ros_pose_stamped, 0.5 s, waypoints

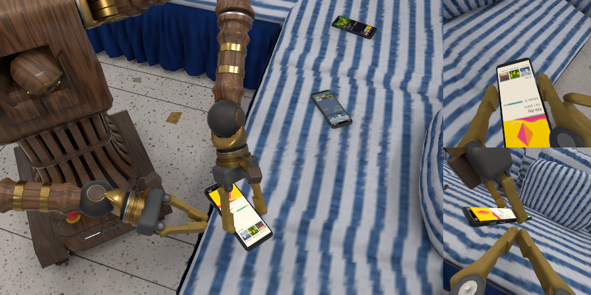R 592 223 597, 52 81 -27, 85 -53 6, 0. L 617 311 593, 61 -9 -79, 18 -95 24, 74. Camera 897 115 1279, -54 27 -80, 45 89 0
right_pose: {position: {x: 0.5919, y: 0.2227, z: 0.5969}, orientation: {x: -0.688, y: -0.405, z: -0.538, w: 0.271}}
right_gripper: {position: 0.0000}
left_pose: {position: {x: 0.6170, y: 0.3114, z: 0.5929}, orientation: {x: 0.937, y: 0.123, z: 0.313, w: 0.089}}
left_gripper: {position: 0.0738}

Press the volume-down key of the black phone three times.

right_pose: {position: {x: 0.5871, y: 0.2495, z: 0.5902}, orientation: {x: -0.682, y: -0.405, z: -0.543, w: 0.277}}
left_pose: {position: {x: 0.6168, y: 0.3113, z: 0.5935}, orientation: {x: 0.938, y: 0.123, z: 0.313, w: 0.089}}
left_gripper: {position: 0.0644}
